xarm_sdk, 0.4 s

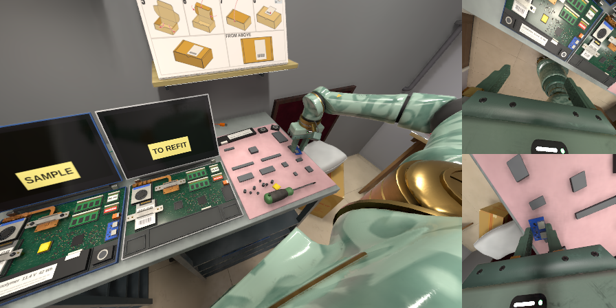R 365 -547 26, 0 1 -100, 46 89 0, 27. L 401 284 272, 0 0 -100, 0 -100 0, 110. Base. Head -36 46. Camera 150 -47 477, 56 -41 -72, -59 -81 0
right.set_servo_cartesian([364.7, -547.4, 26.5, 179.7, -0.2, 152.4])
right.set_gripper_position(211)
left.set_servo_cartesian([401.3, 283.5, 271.9, 180.0, 0.0, 0.1])
left.set_gripper_position(850)
base.move(0.0, 0.0, 0.0)
head.move(-35.9, 46.0)

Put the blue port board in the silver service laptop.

right.set_servo_cartesian([365.1, -543.1, 45.8, 179.7, -0.2, 156.1])
right.set_gripper_position(123)
head.move(-35.8, 46.0)
